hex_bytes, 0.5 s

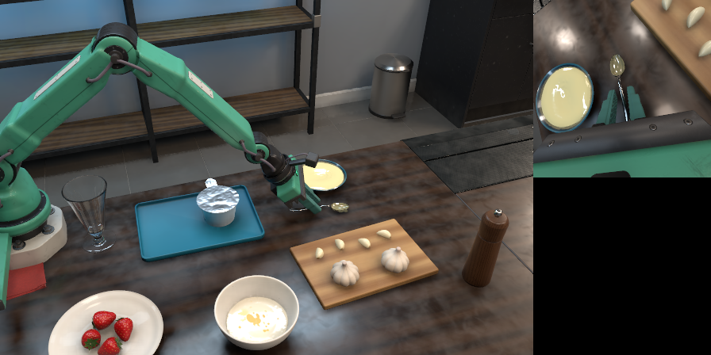R 107 784 933, 61 79 10, 2 10 -99, 20. Camera 803, 0 60 80, 100 1 0

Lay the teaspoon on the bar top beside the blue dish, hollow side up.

88B7E77508017D9800D29
